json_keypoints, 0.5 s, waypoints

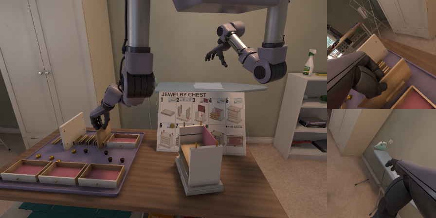R 448 -299 1189, 10 -6 -99, 99 8 10, 96, tips 15 -37 107, 29 132 104, 5 133 105, -19 133 102, -45 125 81. L 417 376 916, 0 -1 -100, -63 -77 0, 0, tips 15 -40 123, 21 -55 126, 5 -52 124, -11 -49 122, -29 -50 110. Base. Camera -503 349 1329, 89 -29 -35, -32 -95 -2
{"right": {"points": [435.3, -292.2, 1308.6, 389.9, -303.8, 1183.8, 505.1, -295.1, 1195.0], "thumb": [15.2, -36.8, 107.2], "index": [29.1, 132.5, 104.3], "middle": [5.0, 133.4, 105.4], "ring": [-19.0, 133.3, 101.9], "little": [-45.0, 125.3, 81.4]}, "left": {"points": [417.1, 377.0, 1035.6, 410.6, 368.6, 915.6, 423.3, 384.1, 915.5], "thumb": [15.4, -40.1, 123.0], "index": [21.1, -54.9, 125.6], "middle": [5.0, -52.1, 124.2], "ring": [-11.0, -49.4, 121.8], "little": [-28.8, -50.5, 109.5]}, "base": [0.0, 0.0, 0.000]}

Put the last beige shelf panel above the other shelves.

{"right": {"points": [435.4, -292.3, 1308.3, 390.0, -303.9, 1183.5, 505.1, -295.2, 1194.8], "thumb": [14.9, -37.8, 106.3], "index": [29.3, 132.5, 104.0], "middle": [5.0, 133.4, 105.5], "ring": [-19.3, 133.4, 101.8], "little": [-45.6, 126.2, 81.2]}, "left": {"points": [402.4, 386.0, 1100.3, 392.0, 363.9, 982.4, 404.3, 379.5, 980.1], "thumb": [18.7, -65.8, 110.3], "index": [19.1, -34.9, 116.6], "middle": [5.0, -44.1, 120.3], "ring": [-10.9, -44.2, 119.9], "little": [-28.7, -50.0, 109.5]}, "base": [-0.1, -0.1, 0.000]}
